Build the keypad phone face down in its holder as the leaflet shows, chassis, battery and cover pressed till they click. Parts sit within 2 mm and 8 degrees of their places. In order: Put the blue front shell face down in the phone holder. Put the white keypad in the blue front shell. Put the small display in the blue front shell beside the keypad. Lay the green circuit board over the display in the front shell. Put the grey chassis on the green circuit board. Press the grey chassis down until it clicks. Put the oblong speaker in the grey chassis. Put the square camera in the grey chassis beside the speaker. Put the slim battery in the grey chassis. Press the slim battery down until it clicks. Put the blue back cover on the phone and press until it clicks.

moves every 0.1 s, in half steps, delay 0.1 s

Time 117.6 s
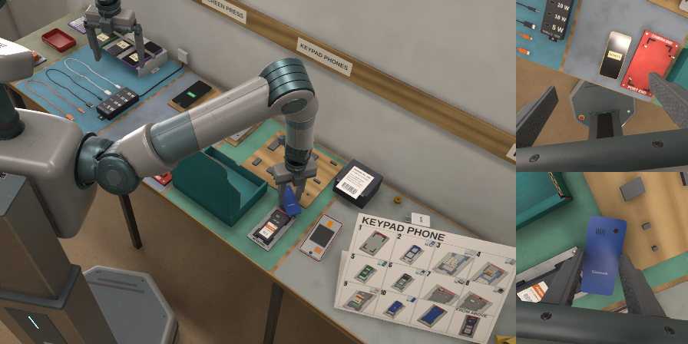C550 R539811476499600501598500522048e521664447 L404734548499600500599501484128e320679549

R446496406497610501500
R441500426497596501500
R449506452497570501500
R462510473500546500500
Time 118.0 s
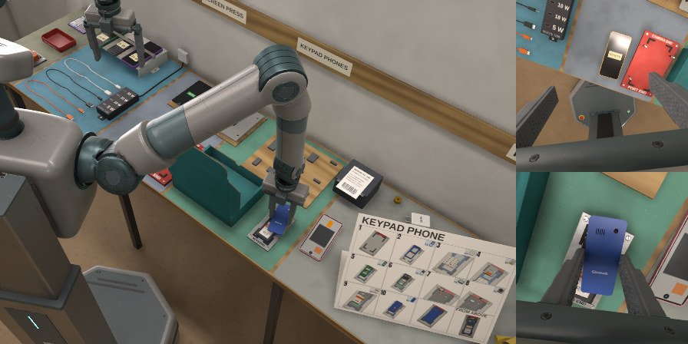C550 R531810459500600500590500457048e517659449 L404734548500600500599500484128e320679549

R477510489500524500500
hold
hold
hold
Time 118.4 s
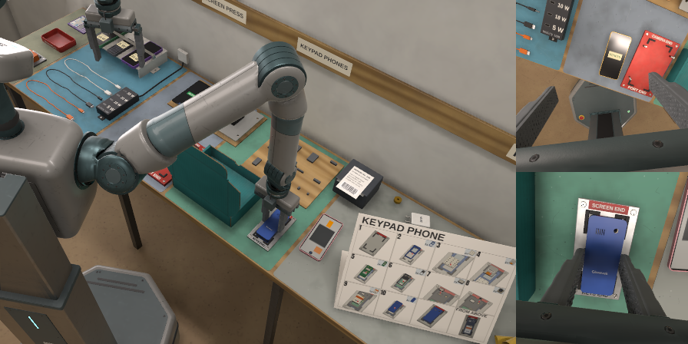C550 R526812455500600500579500439048e517660452 L404734548500600500599500484128e320679549

hold
R499498497
R499502497
R499506497
R498508499
R498506499
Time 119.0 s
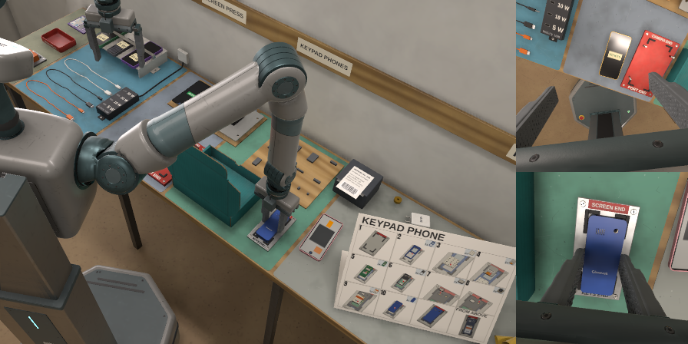C550 R526812455500600500579500439048e518661452 L404734548500600500599500484128e320679549

hold
hold
hold
R498498499
R498496499
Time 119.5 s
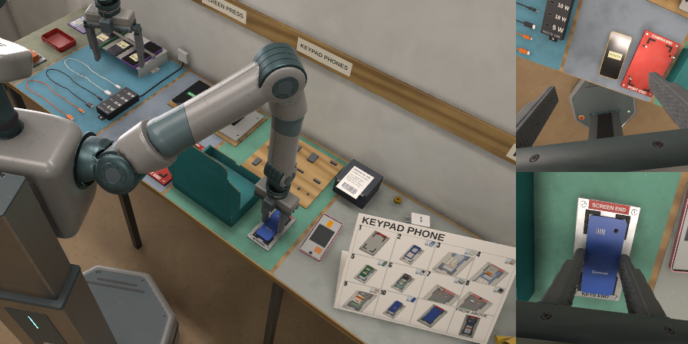C550 R526813455500600500579500439048e518661453 L404734548500600500599500484128e320679549

R498498499
R498502499
hold
hold
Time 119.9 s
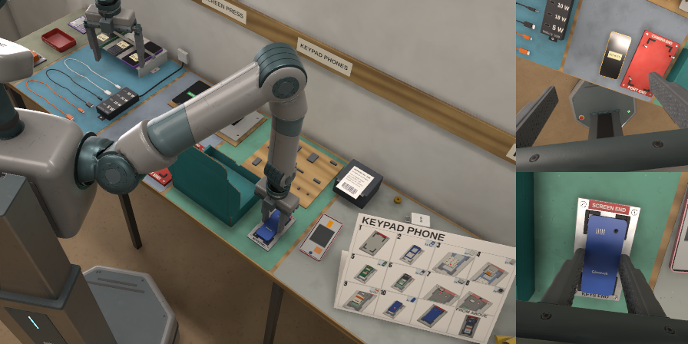C550 R526813455500600500579500439048e518661453 L404734548500600500599500484128e320679549

hold
R498498499
R498496499
R498498499
R498502499
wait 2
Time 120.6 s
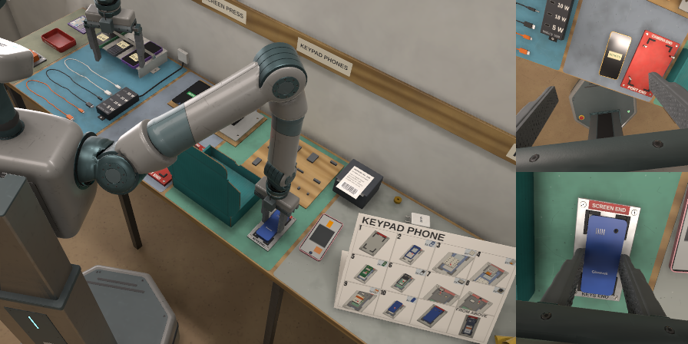C550 R526813455500600500579500439048e518661453 L404734548500600500599500484128e320679549

hold
R499498497
R499496497
R499498497
R498502499
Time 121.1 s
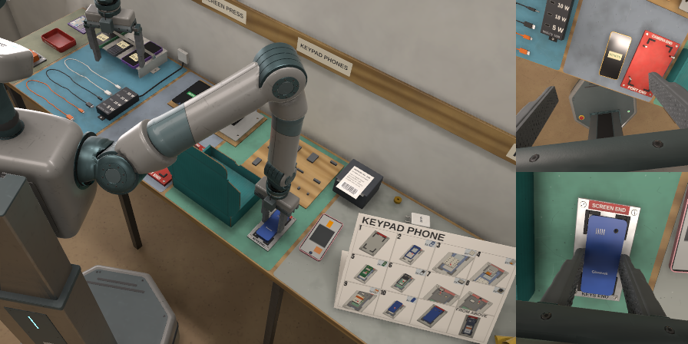C550 R526813455500600500579500439048e518661452 L404735548500600500599500484128e320679549

hold
hold
hold
R499498497
R498496496
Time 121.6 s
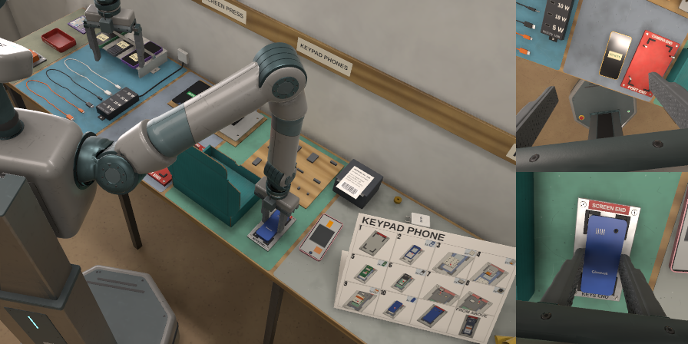C550 R526813455500600500579500439048e518661453 L404734548500600500599500484128e320679549

R498498496
R498502496
hold
R498502499
hold
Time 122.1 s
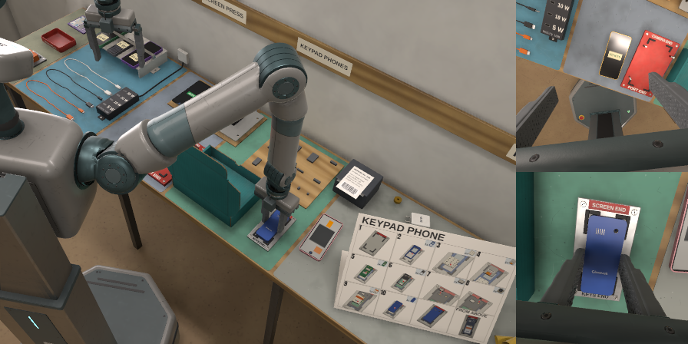C550 R526813455500600500579500439048e518661452 L404734548500600500599500484128e320679549

hold
R498498499
R498496499
R498498499
R498502499
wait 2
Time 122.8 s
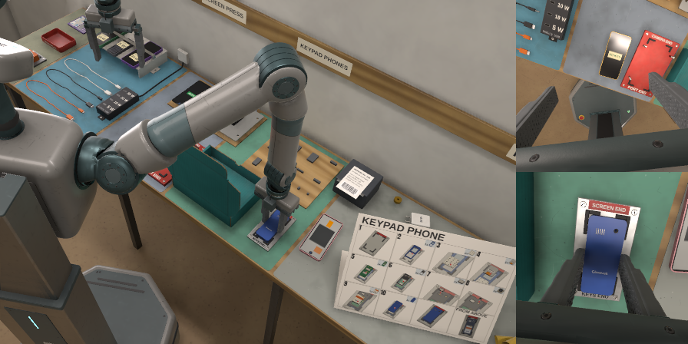C550 R526813455500600500579500439048e518661453 L404734548500600500599500484128e320679549

hold
R499502497500500500490
hold
hold
hold
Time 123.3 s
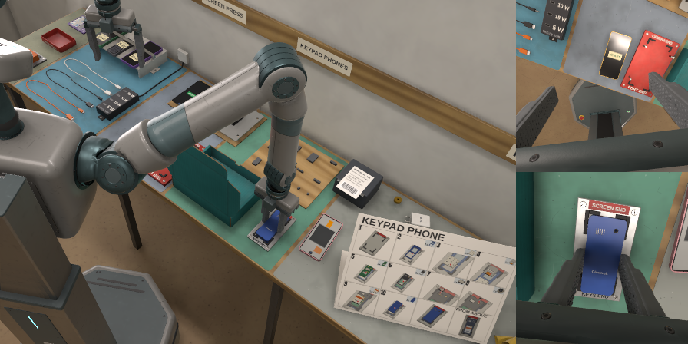C550 R526813455500600500579500439048e518661453 L404734548500600500599500484128e320679549

R498504499
R498512499
R499520497
R498526496
R499532497
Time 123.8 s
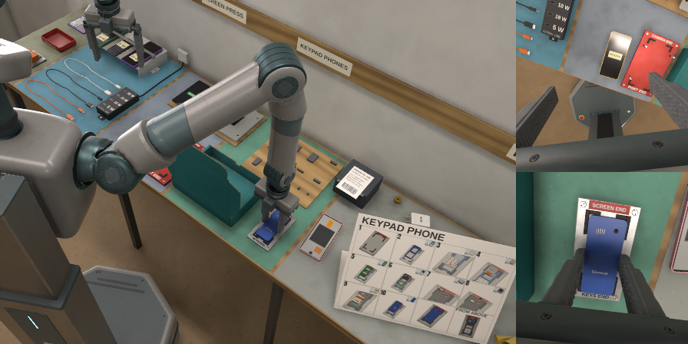C550 R526813455500600500579500439048e518661453 L404734548500600500599500484128e320679549

R499534497
R499530497
R499516497
R499502497
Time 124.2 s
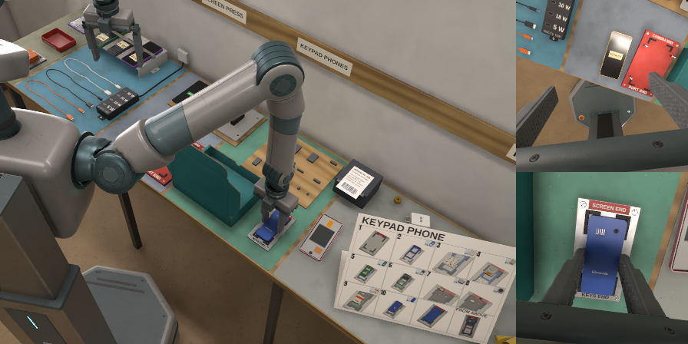C550 R526813455501600499579498439048e518662455 L403735548500600500599500484128e320679549

R499500497
hold
hold
hold
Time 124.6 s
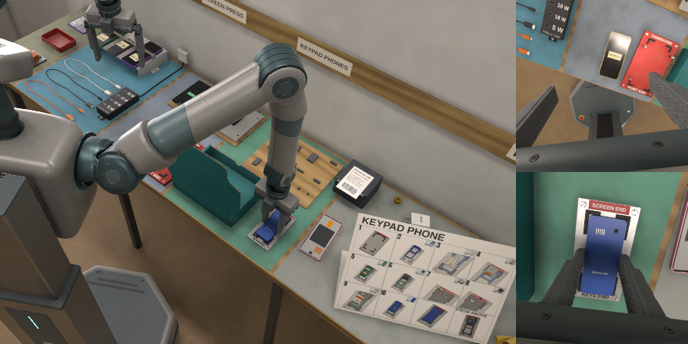C550 R526813455500600500579500439048e518661453 L404734548499600500599501484128e320679549

hold
R498498499
hold
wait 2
R498498499500500500510
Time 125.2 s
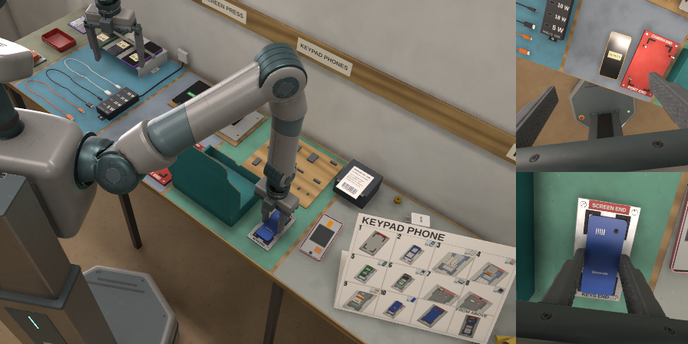C550 R526813455500600500579500439048e518661453 L404734548500600500599500484128e320679549

hold
hold
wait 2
R498486496
R498472496
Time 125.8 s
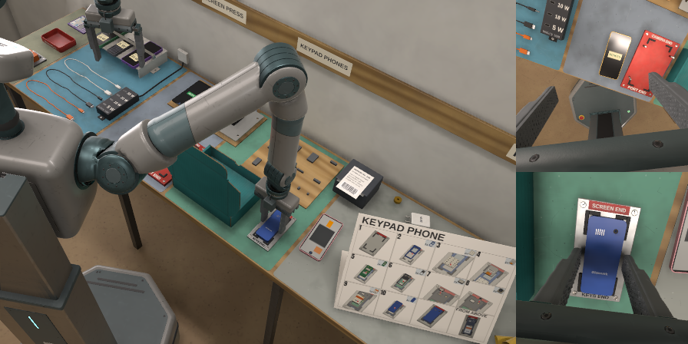C550 R526813456500600500579500439058e518661453 L404734548500600500599500484128e320679549

R493440492
R489412487
R483396478
R477398473
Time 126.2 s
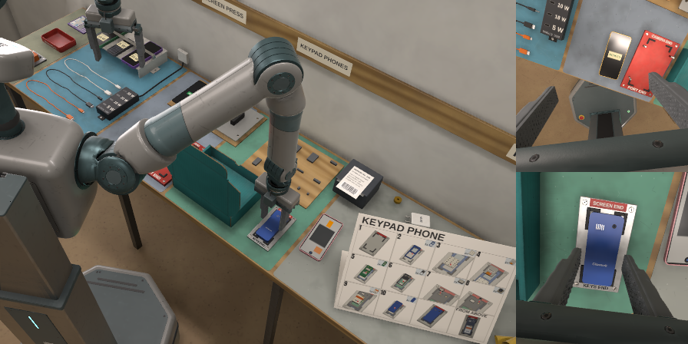C550 R526808455500600500579500439058e513653448 L404734548499600500599501484128e320679549

R476422470
R480448475
R487474483
hold
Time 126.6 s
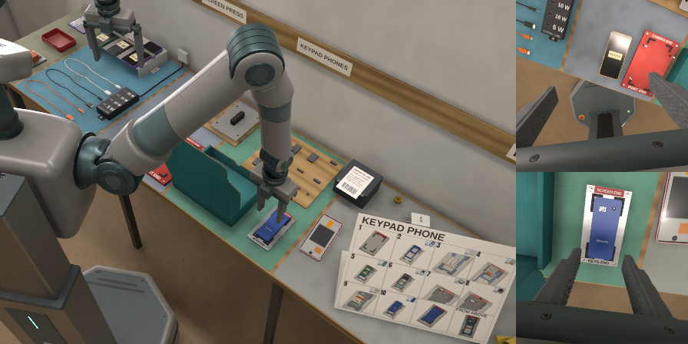C550 R522791450500600500579500439058e504641439 L404734548500600500599500484128e320679549

hold
hold
hold
hold
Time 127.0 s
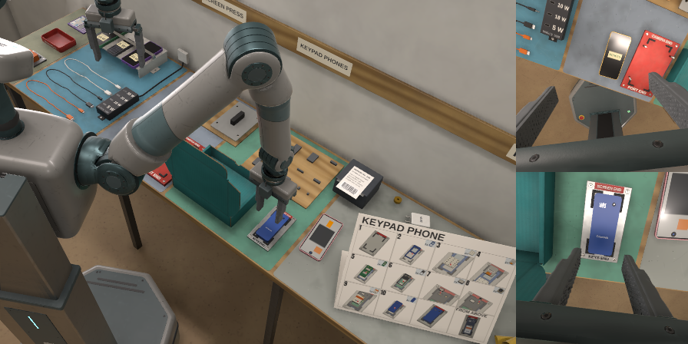C550 R522790449500600500579500439058e503640438 L404735548499600500599501484128e320679549

hold
hold
hold
hold
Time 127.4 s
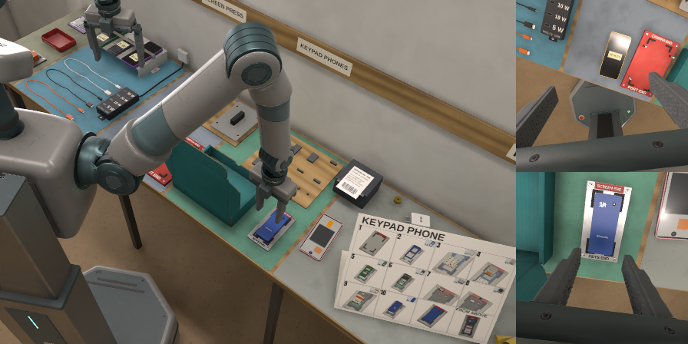C550 R522790449500600500579500439058e503640438 L404734548500600500599500484128e320679549

hold
hold
hold
hold
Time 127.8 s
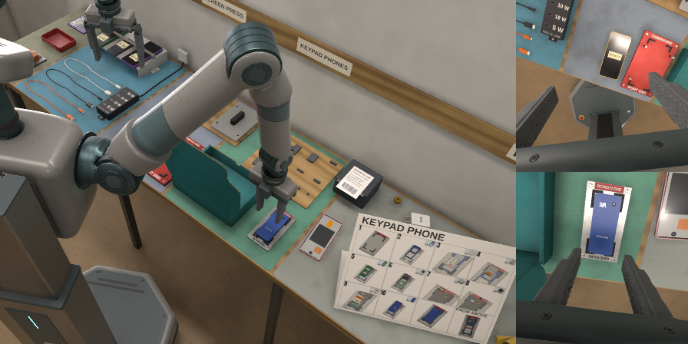C550 R522790449500600500579500439058e503640438 L404734548500600500599500484128e320679549

done
